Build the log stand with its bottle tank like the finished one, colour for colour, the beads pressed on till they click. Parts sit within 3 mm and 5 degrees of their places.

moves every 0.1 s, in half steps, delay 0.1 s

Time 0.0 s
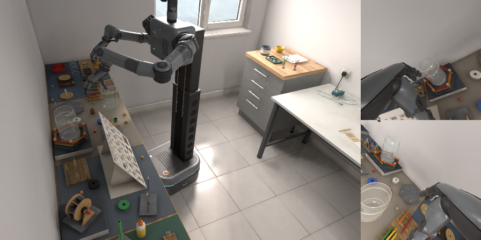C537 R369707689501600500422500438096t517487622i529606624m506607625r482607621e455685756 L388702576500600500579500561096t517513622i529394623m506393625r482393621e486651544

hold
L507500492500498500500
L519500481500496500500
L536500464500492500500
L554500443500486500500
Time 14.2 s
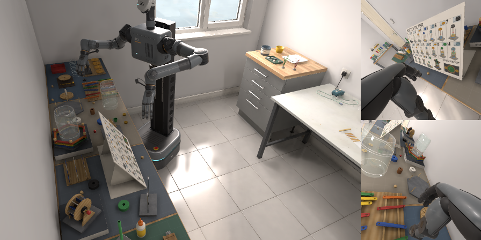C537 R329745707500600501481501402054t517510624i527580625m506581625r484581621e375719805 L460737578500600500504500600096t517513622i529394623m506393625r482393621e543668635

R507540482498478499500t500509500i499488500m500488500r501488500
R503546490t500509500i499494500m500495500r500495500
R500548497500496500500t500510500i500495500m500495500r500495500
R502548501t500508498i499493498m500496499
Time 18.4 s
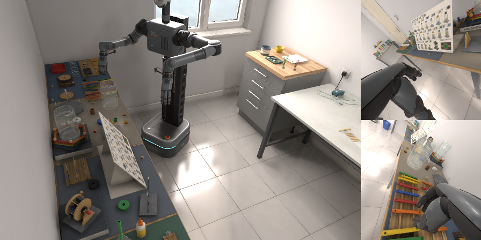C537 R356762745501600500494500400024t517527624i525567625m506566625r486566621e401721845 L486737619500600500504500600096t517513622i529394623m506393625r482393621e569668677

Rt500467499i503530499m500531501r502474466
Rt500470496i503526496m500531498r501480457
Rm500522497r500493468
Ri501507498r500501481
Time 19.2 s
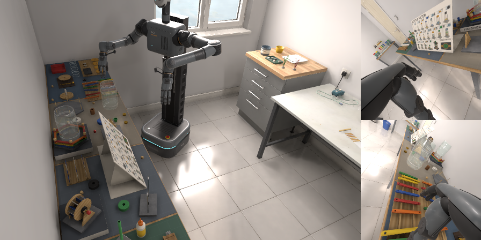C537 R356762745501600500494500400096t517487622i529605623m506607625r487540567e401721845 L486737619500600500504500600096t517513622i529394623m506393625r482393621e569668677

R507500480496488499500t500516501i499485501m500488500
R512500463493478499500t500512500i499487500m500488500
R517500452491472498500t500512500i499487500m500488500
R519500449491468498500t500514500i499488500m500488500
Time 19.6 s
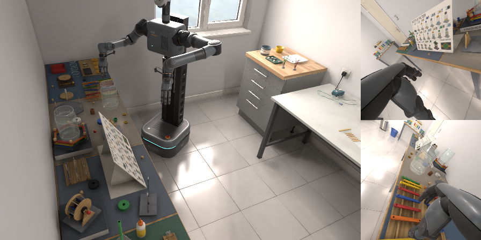C537 R359762739501600496507496400066t517507624i527586625m506592625r487540567e398722843 L486737619500600500504500600096t517513622i529394623m506393625r482393621e569668677

R521502447488466498500t500514500i499488500m500488500
R520504444488468498500t500510500i499488500m500488500
R517514449488470498500t500509500i499488500m500488500
R513530459491474498500t500508500i500495500m500488500
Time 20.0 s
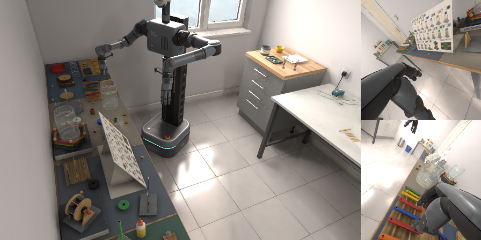C537 R363763727505599489531488405035t517522624i526570625m506576625r487540567e390723834 L486737619500600500504500600096t517513622i529394623m506393625r482393621e569668677

R512544471493482499500t500503500i500496500m500490500
R507550485t500503500m500495500
R503546497500498500500t500502499m500499499
R502538501t501511497i500494498m500496498r500500498
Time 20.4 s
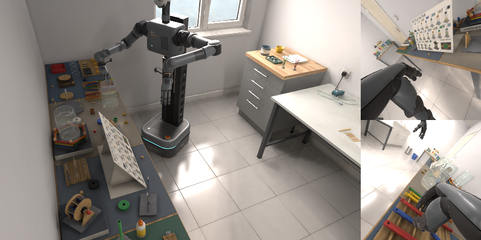C537 R365772722507599486541485410021t517528624i525564625m506565625r487540567e389726828 L486737619500600500504500600096t517513622i529394623m506393625r482393621e569668677

R500528500t500501500i500499500m500499500r500500501
R500516500t500505499i500497500m500497500r500500499
R499504502t501509497i500496499m500495498r500500497
Rt500497501i500502501m500501501r500500501
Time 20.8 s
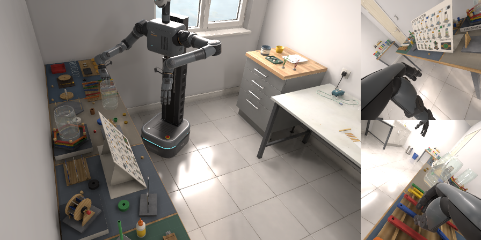C537 R365777722507599486541485410012t517534622i525561624m506563624r487540566e390728827 L486737619500600500504500600096t517513622i529394623m506393625r482393621e569668677

Ri500504501r500500502
hold
Rm500501500
R500502500
R500506500499498502500
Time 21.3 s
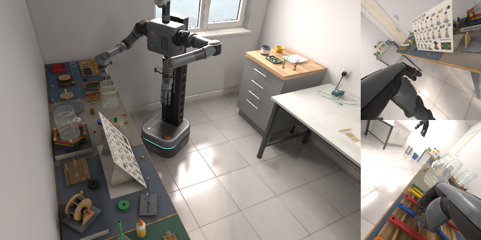C537 R365777722507599486541485410018t517530624i525564625m506564625r487540567e390728827 L486737619500600500504500600096t517513622i529394623m506393625r482393621e569668677

R502510501
R503510500
R501510498
R500510497
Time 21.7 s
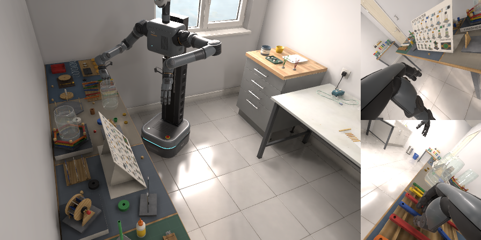C537 R365779722506599486542485411018t517530624i525564625m506564624r487540567e390728827 L486737619500600500504500600096t517513622i529394623m506393625r482393621e569668677

R501510498
R501510498
R500510500
R500508500
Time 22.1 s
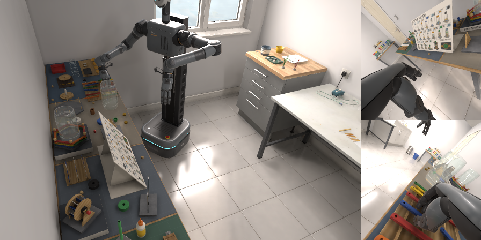C537 R365781721506599486542484410018t517530624i525564625m506564624r487540567e390729826 L486737619500600500504500600096t517513622i529394623m506393625r482393621e569668677

R500506500
hold
hold
Rt500505500i499495500m500496500
Ri499494500m500495500
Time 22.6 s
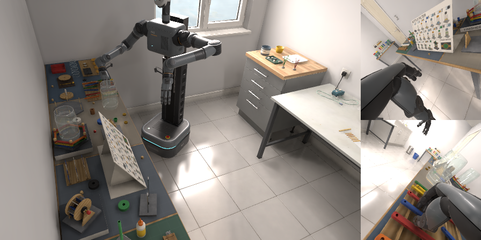C537 R365782721506599486542484411018t517530624i525564625m506564624r487540567e390729826 L486737619500600500504500600096t517513622i529394623m506393625r482393621e569668677

Rt500505500i499494500m500495500
Rt500505500i499493500m500495500
Rt499500500i500498500m500495500
Rt501512496i499493497m500495498r500500499
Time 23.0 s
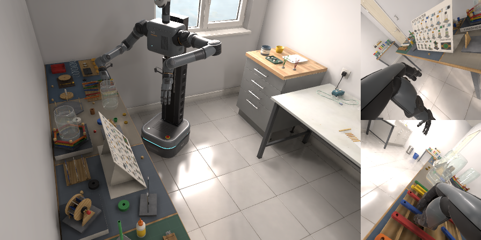C537 R365782721506599486542485410009t517534624i524558626m506559625r487540567e390729826 L486737619500600500504500600096t517513622i529394623m506393625r482393621e569668677

R500502500t503526489i499487494m500490494r500500497
Rt505538481i498481491m500485491
Rm500484491r500500497
Ri498479491m500483491r500500497
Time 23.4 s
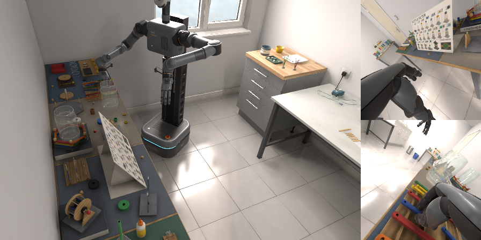C537 R365782721506599486542485410005t516536623i524557625m506557624r487540564e390729826 L486737619500600500504500600096t517513622i529394623m506393625r482393621e569668677

Rr500500497
Rr500500497
hold
Rt507536481r500501497
hold
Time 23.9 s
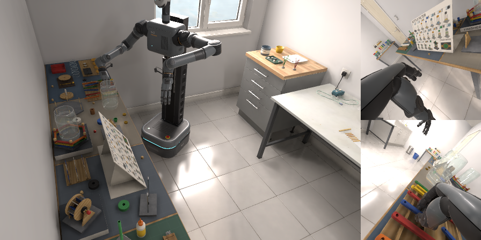C537 R366782721506599486542484410005t516536623i524557625m506557624r487540560e390729826 L486737619500600500504500600096t517513622i529394623m506393625r482393621e569668677

R500494500
R500482500i498479490r500501498
R500462500
R500434497
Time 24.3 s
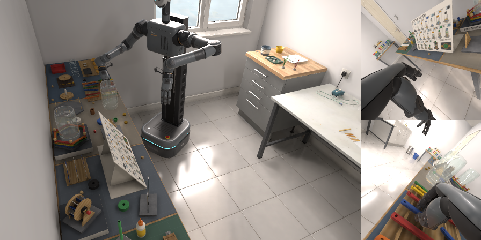C537 R365781721506599486542485410005t516536623i524557625m506557624r487542557e390729826 L486737619500600500504500600096t517513622i529394623m506393625r482393621e569668677

R494422485498506499500
R481432461498516499500
R469454438500524500500
R457476420500530500500
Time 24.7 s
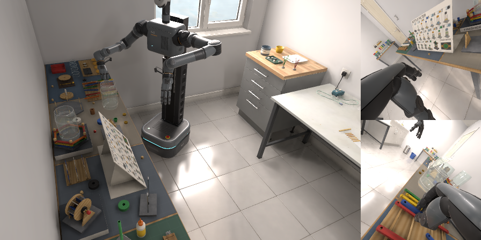C537 R364766718506599485537484408005t516536623i524557625m506557624r487542556e387726826 L486737620500600500504500600096t517513622i529394623m506393625r482393621e569668677

R455494413500534500500e488522427
R456502412500534500500
R458502413499534502500
R458500416499534502500
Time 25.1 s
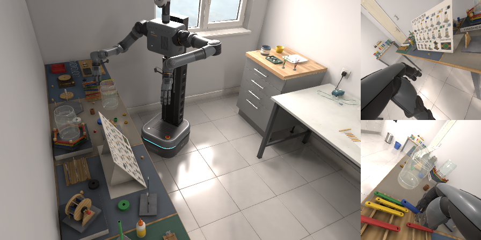C537 R354764699503599485514485402004t516536623i524557625m506557624r487542556e383730810 L486737619500600500504500600096t517513622i529394623m506393625r482393621e569668677

R464500428499530502500
R475502448499522502500
R486502470499512502500
R495500488
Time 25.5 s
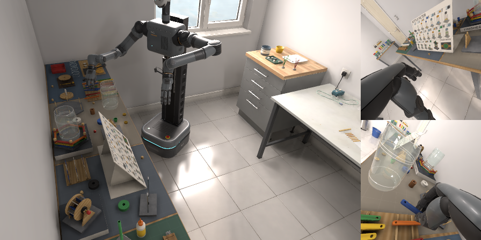C537 R346764684499599485493485401004t516536623i524557625m506557624r487542556e382731796 L486737619500600500504500600096t517513622i529394623m506393625r482393621e569668677

hold
R499500502
hold
R500500500500502500500
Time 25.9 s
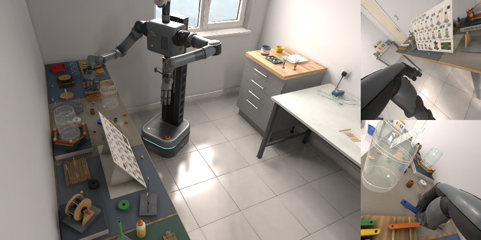C537 R346764682498599484491484402004t516536623i524557625m506557624r487542556e382732794 L486737619500600500504500600096t517513622i529394623m506393625r482393621e569668677

R500500500
R500500500500500500500 B506500500
B517500500
B532500500
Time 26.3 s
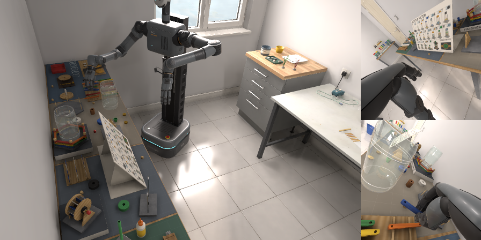C537 R345763682498599484491484402004t516536623i524557625m506557624r487542556e382732794 L486737619500600500504500600096t517513622i529394623m506393625r482393621e568668676

B544500500
B553500499
B558500499
B560500499
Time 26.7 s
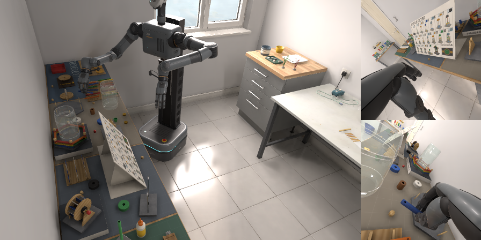C537 R336764667498599484491484402004t516536623i524557625m506557624r487542556e372732779 L476737604500600500504500600096t517513622i529394623m506393625r482393621e559668662

Rt508535482r500501500 B556500500
B549500500
B541500500
B528500500
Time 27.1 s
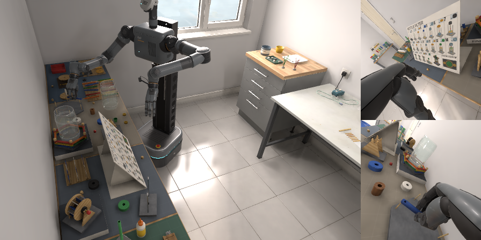C537 R322764646498599485491484402004t518536623i524557625m506556624r486543556e359732758 L463738583500600500504500600096t517513622i529394623m506393625r482393621e546668641

R503496505 B514500500
hold
hold
hold
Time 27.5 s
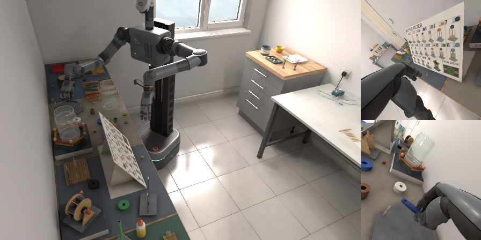C537 R318764639498599485491485402004t518536623i524557625m506556624r486543556e355732752 L458738576500600501504499600096t517513622i529394623m506393625r482393621e541668634

hold
Rt505536482m500486492
hold
hold
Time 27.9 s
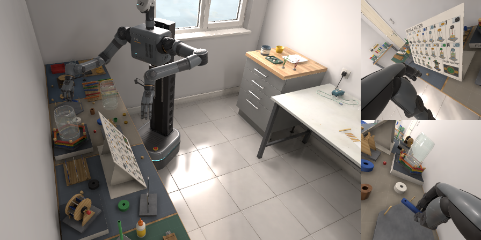C537 R318764640498599484491484402004t518536623i524557625m506556624r486543556e355732752 L459737577500600500504500600096t517513622i529394623m506393625r482393621e542668634

hold
hold
R495500488503500500500
R488500474506500499500
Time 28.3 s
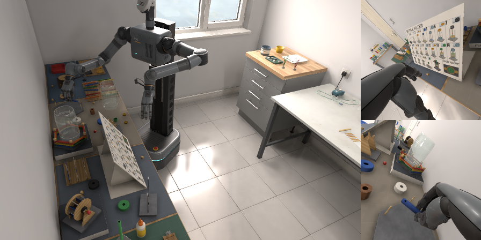C537 R319763640498599484491484402004t518536623i524557625m506556624r486543556e355732752 L459737577500600500504500600096t517513622i529394623m506393625r482393621e542668634

R478500451511500499500
R470500433515500497500
R466502425515502497500
R469508430514502499500
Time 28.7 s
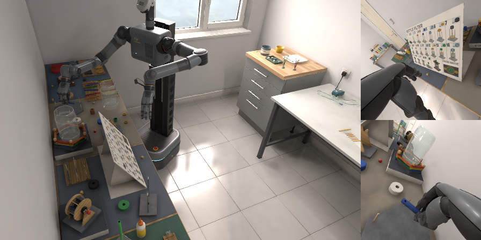C537 R314764631499600492491492401004t518536623i524557625m506556624r486543556e352727738 L459737577500600500504500600096t517513622i529394623m506393625r482393621e542668634

R480514455510500500500
R493518484
R498516499
Rt504536481i498478489
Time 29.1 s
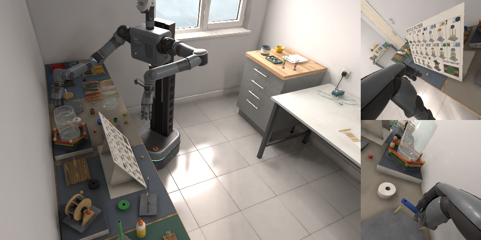C537 R310767620500600500490500400004t518536623i524557625m506556624r486543556e351720724 L459738576500600500504500600096t517513622i529394623m506393625r482393621e542668634

hold
hold
R502502501500496500500
R500502503500492500500
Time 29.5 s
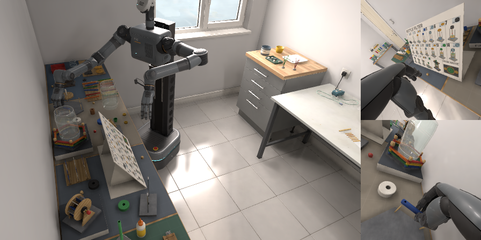C537 R309768621500600500490499400004t516536623i524557625m506557624r486543556e351721724 L459737577500600500504500600096t517513622i529394623m506393625r482393621e542668634

R500504503501490498500
R500504503501490498500
R500502500500494500500
hold
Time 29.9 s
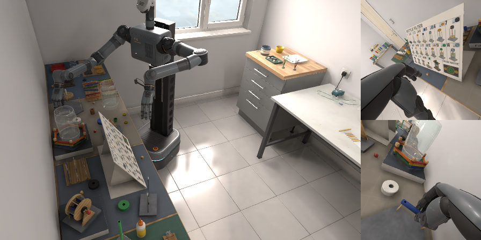C537 R310769621500600500497500400004t516536623i524557625m506557624r486543556e350720723 L459737577500600500504500600096t517513622i529394623m506393625r482393621e542668634

hold
hold
R502500501500502500500
R503504500500506500500
R503508500500506500500
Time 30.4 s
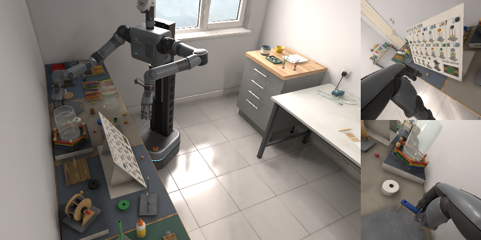C537 R310769621500600500497500400004t516536623i524557625m506557624r486543556e350720723 L459737577500600500504500600096t517513622i529394623m506393625r482393621e542668634

R501510498500504500500
R500510500500504500500
R500510500
R502512501t507535482
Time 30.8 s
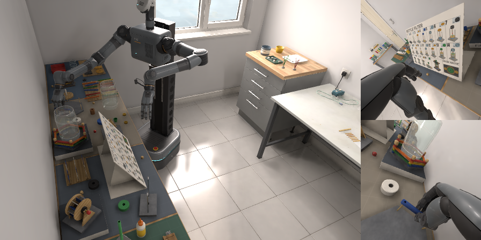C537 R310771621500600500493500400004t516536623i524557625m506557624r486543556e351721723 L459737577500600500504500600096t517513622i529394623m506393625r482393621e542668634

R502512501
R500512500
R500510500
R500510500
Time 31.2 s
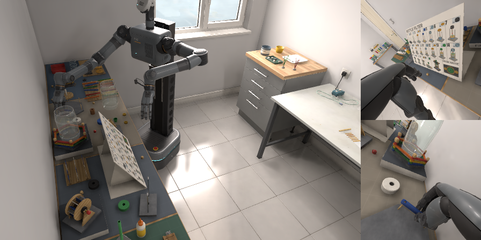C537 R310773621500600500493500400004t517536623i524557625m506557624r486543556e352721723 L459737577500600500504500600096t517513622i529394623m506393625r482393621e542668634

R500512500
R500510500
R500508500
R500510500
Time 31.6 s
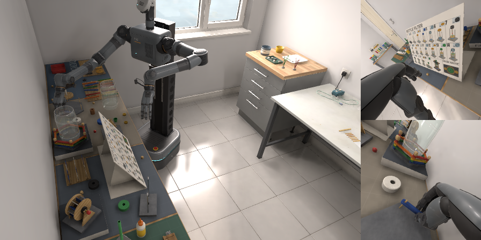C537 R310775621500600500493500400004t517536623i524557625m506557624r486543556e352721723 L459737577500600500504500600096t517513622i529394623m506393625r482393621e542668634

R500512500
R500510500
R500510500
R500510500
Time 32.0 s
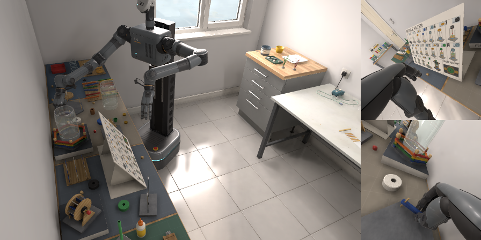C537 R310778621500600500493500400004t517536623i524557625m506557624r486543556e353722722 L459737577500600500504500600096t517513622i529394623m506393625r482393621e542668634

R502510501
R502510501
R500512500
R500510500
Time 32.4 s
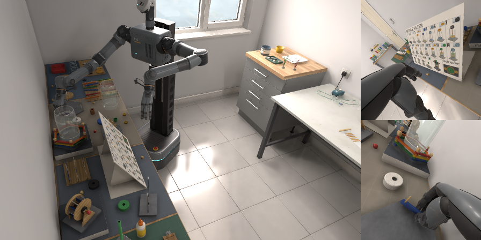C537 R310780621500600500493500400004t517536623i524557625m506557624r486543556e353722722 L459737577500600500504500600096t517513622i529394623m506393625r482393621e542668634

R500508500
hold
hold
hold
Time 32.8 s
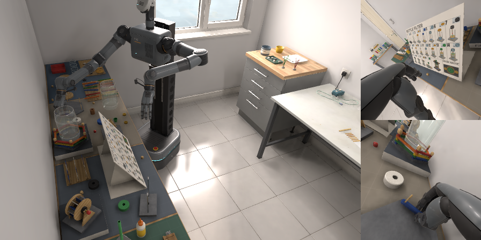C537 R310781621500600500493500400004t517536623i524557625m506557624r486543556e354722721 L459737577500600500504500600096t517513622i529394623m506393625r482393621e542668634

hold
R499504504
R499504507
R498504512502502501500
R498504514502504501500
